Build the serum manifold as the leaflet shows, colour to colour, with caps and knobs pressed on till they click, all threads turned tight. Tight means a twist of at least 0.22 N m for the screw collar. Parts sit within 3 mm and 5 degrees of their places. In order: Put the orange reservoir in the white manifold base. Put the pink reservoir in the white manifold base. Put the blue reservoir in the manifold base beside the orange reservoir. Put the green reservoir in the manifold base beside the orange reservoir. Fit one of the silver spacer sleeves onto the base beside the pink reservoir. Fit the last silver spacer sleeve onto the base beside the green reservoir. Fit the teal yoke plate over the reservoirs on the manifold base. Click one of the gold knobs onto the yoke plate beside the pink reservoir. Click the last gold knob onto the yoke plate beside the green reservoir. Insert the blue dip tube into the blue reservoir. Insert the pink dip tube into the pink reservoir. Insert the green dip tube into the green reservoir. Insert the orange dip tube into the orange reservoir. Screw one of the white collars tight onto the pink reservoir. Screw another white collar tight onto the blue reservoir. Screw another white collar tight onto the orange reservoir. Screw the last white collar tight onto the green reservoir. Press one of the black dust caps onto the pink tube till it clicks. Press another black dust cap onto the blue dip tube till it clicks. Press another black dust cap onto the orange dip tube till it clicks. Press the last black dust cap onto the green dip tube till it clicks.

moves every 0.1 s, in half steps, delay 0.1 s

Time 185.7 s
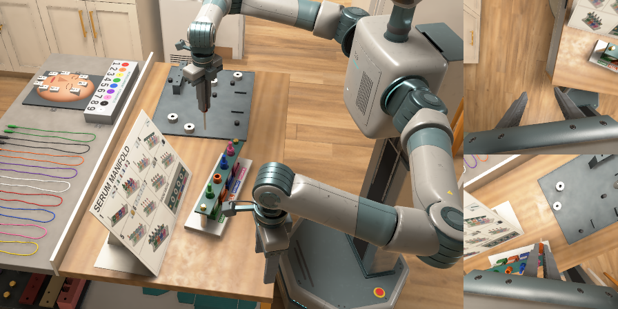C544 R485738554500600500568500573011e506680639 L525730402500600500482500598071e607681389

R537494354
R537496352
R537496354
R535500358
R532502368e512492365
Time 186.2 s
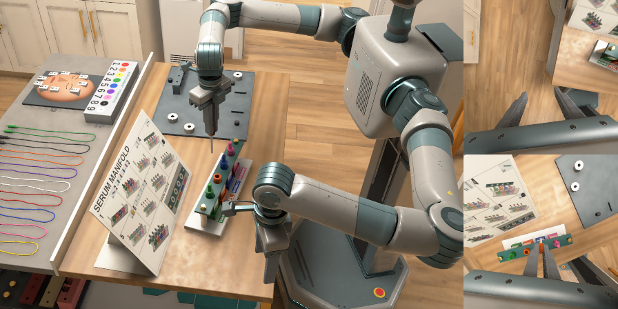C544 R492737524500600500568499573011e502679611 L525730402500600500482500598071e607681389

R526506393e514494391
R520506425e513498422
R513506460e507506452
R507502483
hold
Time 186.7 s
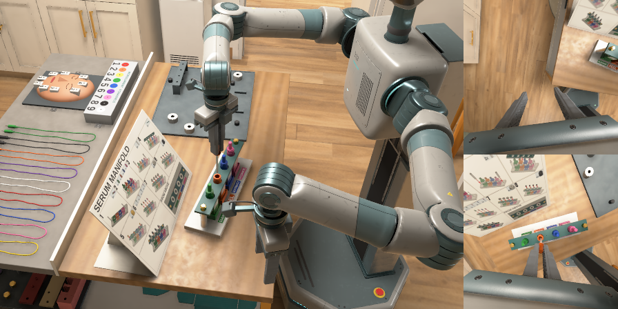C544 R496739506500600501568499573011e504678591 L525730402500600500482500598071e607681389

R502498501
hold
hold
hold
hold
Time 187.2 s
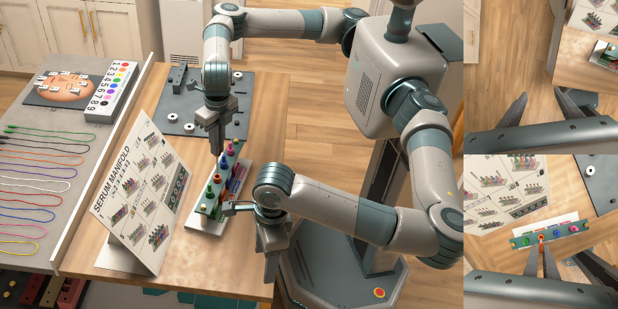C544 R496739506500600500568500573011e504678591 L525730402500600500482500598071e607682389

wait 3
R503498505
R502498507
hold
R501498504
hold
hold
R501510504
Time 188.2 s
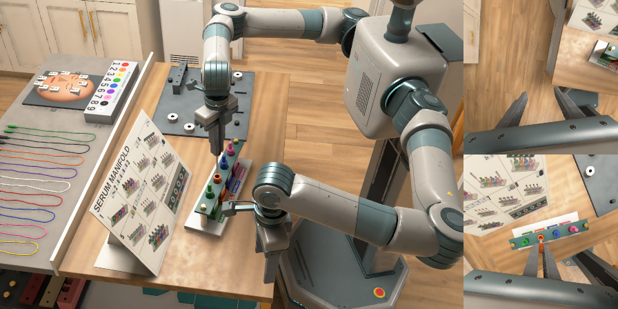C544 R496739506500600500568500573011e504678591 L525730402500600500482500598071e607682389

R501524504
R500550506
R501570504
R501588504
R503594503
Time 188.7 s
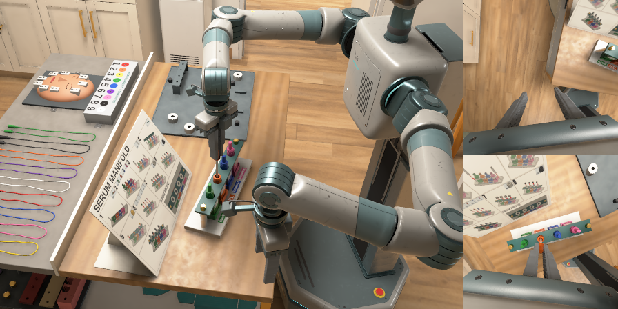C544 R495745506500600500568500573011e504682591 L525730402500600500482500598071e607682389

R503586503
R503568503498500499500
R501548503
R501532503
R501516503500500500500
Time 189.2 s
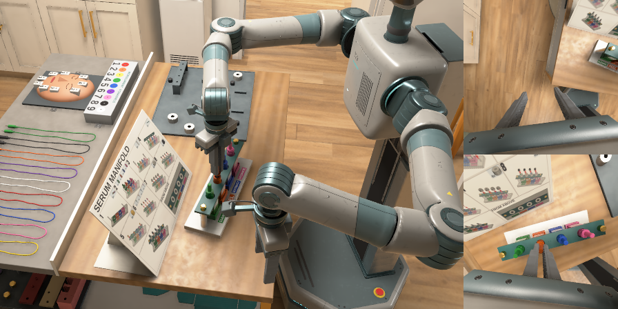C544 R496761507501600500568500573011e503691592 L524730402500600500482500598071e607682389

hold
hold
R503500503500500500511
hold
hold
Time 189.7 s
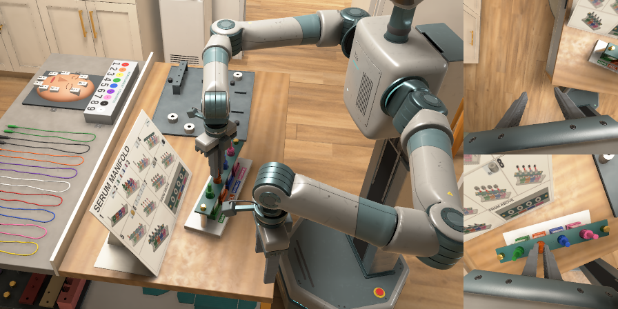C544 R495763507501600500568500573022e503693592 L525730402500600500482500598071e607682389

R501498503
R501494503
R501478503
R500458506
R493434527
R485422554500498500500
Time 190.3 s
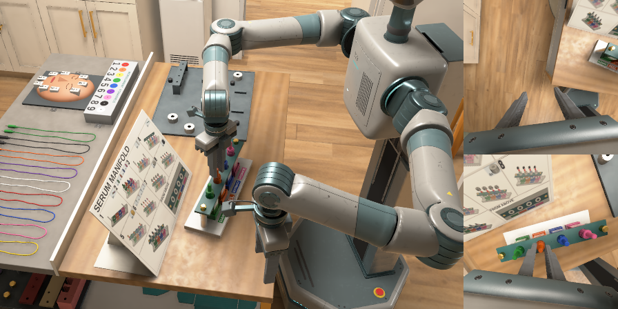C544 R495761507501600500568500573022e503691592 L524730402500600500482500598071e607682389

R474436588
R467466613500496500532
R462496629500496500500
R461516633500494500500
R461530633
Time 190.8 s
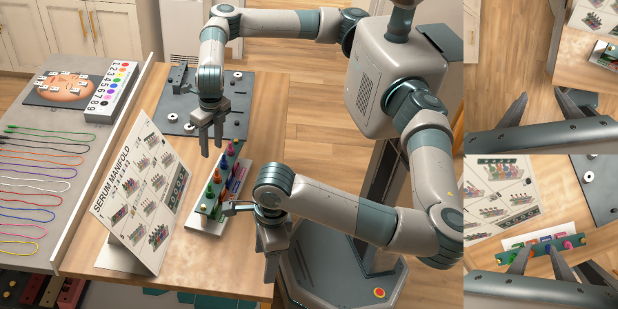C544 R490752523500600499567500575054e502686608 L525730402500600500482500598071e607682389

R460538630500496500500
R461546628502496501500
R463550627502496501500
R463554627502496501500
R463554627500496500500e524528596
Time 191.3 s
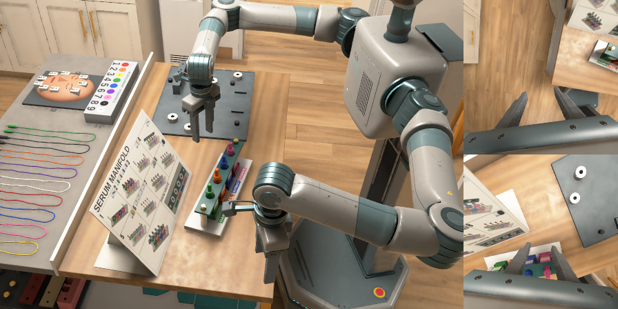C544 R482759548500600500564500577054e503691631 L525730402500600500482500598071e607682389

R464558625500496500500e528526595
R462558624500496500500
R462562622
R465564621502496501500
R465562615
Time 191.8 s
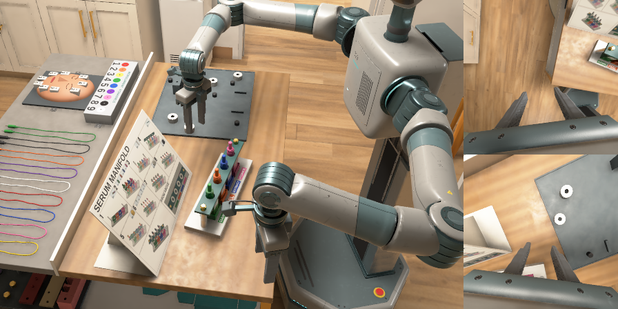C544 R475771572500600500562500578054e509697650 L525730402500600500482500598071e607681389

R469558608500496500500
R476546587
R482532563499498502500
R490518537
hold
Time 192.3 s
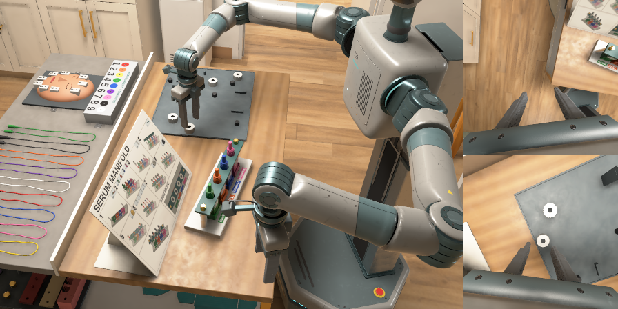C544 R469782592501600500560500580054e515702663 L525730402500600500482500598071e607681389

hold
hold
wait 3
R502498501
R503498499
hold
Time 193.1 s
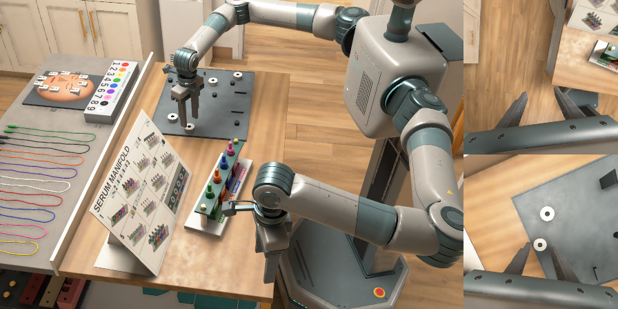C544 R468783594500600500560500580054e516702664 L524730402500600500482500598071e607681389

hold
hold
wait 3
R499514502
R499528504
R499540504501500498500
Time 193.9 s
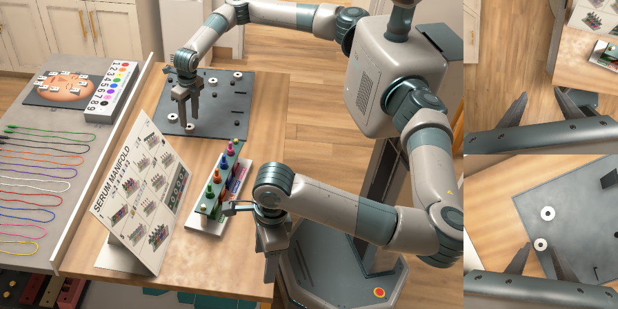C544 R468784593500600500560500580054e516702663 L525730402500600500482500598071e607681389

R499544504
R499540502
R502532501
R502520501
R502510501499500502460
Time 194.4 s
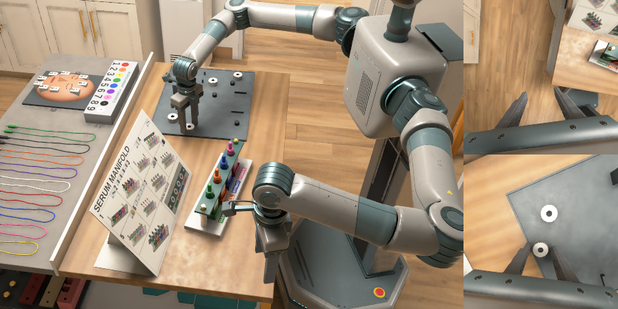C544 R468792594501600500560499580054e515707662 L524730402500600500482500598071e607681389

R502502501499500502460
R502498501500500500460
R501498503500500500490
R501498503500500500490
R501498503500500500490
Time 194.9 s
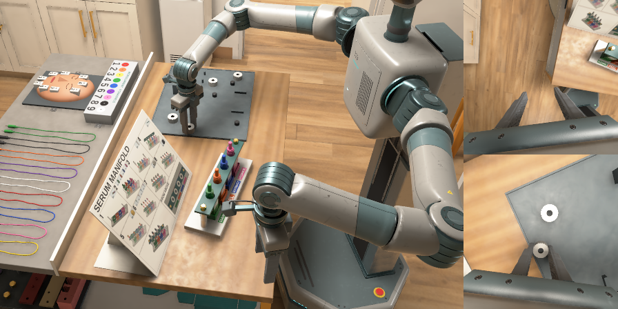C544 R468793594500600500560500580037e516707662 L525730402500600500482500598071e607681389

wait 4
R503478499
R506454494
R517422480499498502500e491458495
R528400465
R543392447500496500500
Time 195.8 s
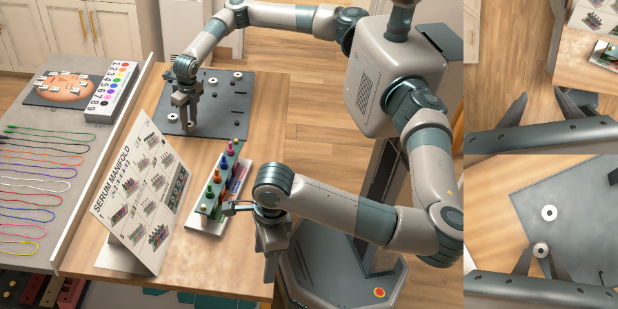C544 R468787592500600500560500580037e515705662 L524730402500600500482500598071e607681389

R552392431501496498500
R563402417501494498500
R567412410
R571422405500494500500
R574430402498494499500
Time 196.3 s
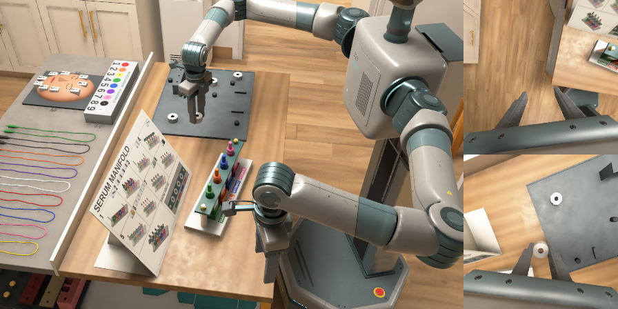C544 R478767579500600500558500582037e512695657 L525730402500600500482500598071e607682389

R575436398498494499500
R578442395498494499500
R579448393500494500500e472466405
R581456392500494500500
R579462393500494500500
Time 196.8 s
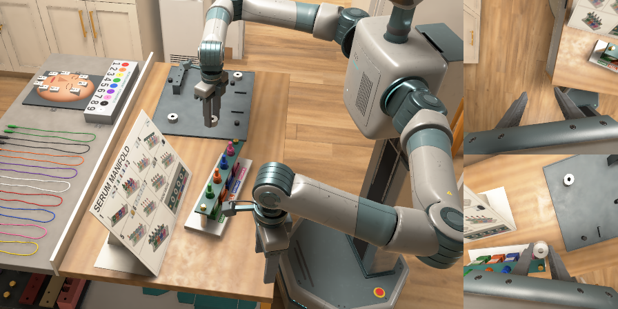C544 R492755558499600500555500584037e506688642 L525730402500600500482500598071e607682389

R574472402498494499500
R559484422
R543496447498496499500
R524500470
hold
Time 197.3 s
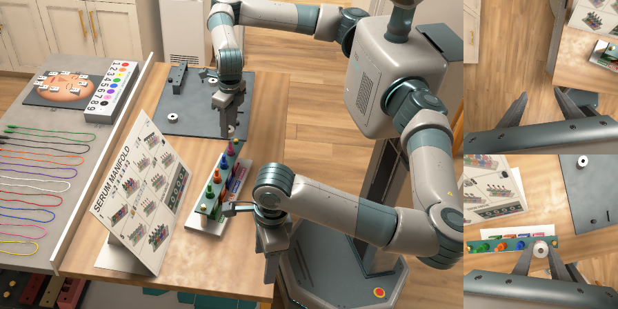C544 R505750539499600500551500586037e503684624 L525730402500600500482500598071e607682389

hold
hold
hold
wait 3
R501514503
R501530503
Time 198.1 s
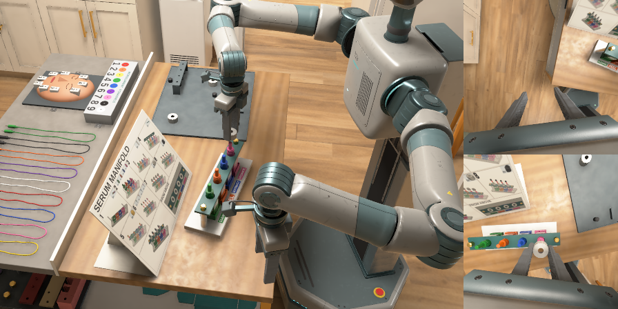C544 R506750537500600500551500586037e502685623 L525730402500600500482500598071e607682389

R501550503
R501560503
R501558503500500500500
R503548503
R503528503
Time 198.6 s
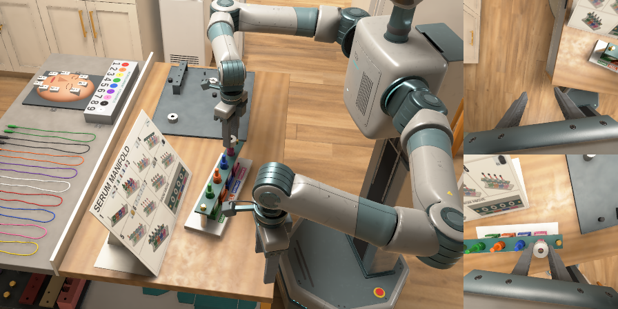C544 R506759537500600500551500586037e502690622 L524730402500600500482500598071e607682389

hold
R501504503
hold
hold
R501498503
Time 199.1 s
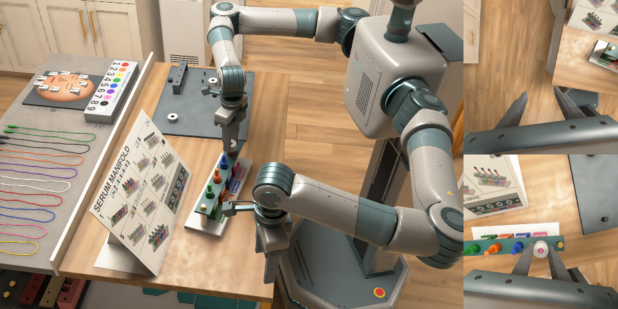C544 R506763537500600500551500586037e502693622 L525730402500600500482500598071e607682389

R501500503
R501504503
R501508503
R501510503
R501510503
hold
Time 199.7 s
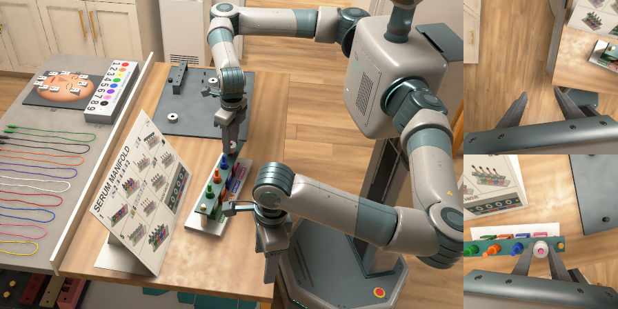C544 R506764537500600500551500586037e502693622 L525730402500600500482500598071e607682389

hold
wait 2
R501502503
R501504503500502500500
R501504503500518500500
R503502503500540500500e499498496
